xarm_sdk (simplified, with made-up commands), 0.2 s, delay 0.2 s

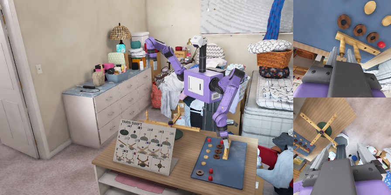R 497 -132 1338, 0 0 -100, 0 -100 0, 94. L 381 583 902, -19 16 -97, -65 -76 0, 33. Base. Camera 1498 1486 1770, -47 -81 -34, -85 52 -6
right.set_servo_cartesian([497.4, -131.8, 1337.9, 180.0, 0.0, -0.1])
right.set_gripper_position(850)
left.set_servo_cartesian([381.5, 582.9, 901.6, 179.9, 14.2, -40.9])
left.set_gripper_position(295)
base.move(0.0, 0.0, 0.0)

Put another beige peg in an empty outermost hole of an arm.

right.set_servo_cartesian([497.3, -131.9, 1337.9, 180.0, 0.0, -0.1])
left.set_servo_cartesian([381.8, 583.0, 886.0, 180.0, 14.2, -40.9])
